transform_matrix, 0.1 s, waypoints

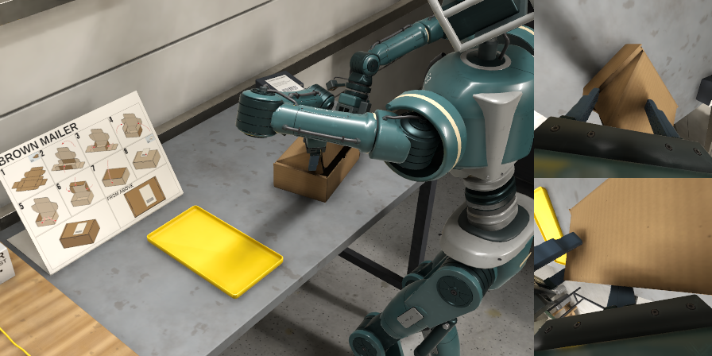R 382 -18 127, -8 50 -86, 14 -85 -50, 0. L 414 85 127, 27 -23 -94, 69 -63 35, 80. Base. Camera -483 1277 1120, 54 -61 -59, -76 -65 -1
right matrix: 0.987 0.138 -0.079 0.382 0.159 -0.852 0.498 -0.018 0.002 -0.504 -0.864 0.127; gripper: 0.000
left matrix: 0.673 0.691 0.265 0.414 0.740 -0.634 -0.226 0.085 0.012 0.349 -0.937 0.127; gripper: 0.080
base: 0.000 0.000 0.000

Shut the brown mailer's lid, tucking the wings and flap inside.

right matrix: 0.991 0.121 -0.061 0.377 0.135 -0.855 0.501 -0.019 0.008 -0.504 -0.864 0.108
left matrix: 0.671 0.717 0.189 0.407 0.740 -0.631 -0.233 0.084 -0.048 0.296 -0.954 0.116
base: 0.000 0.001 0.000
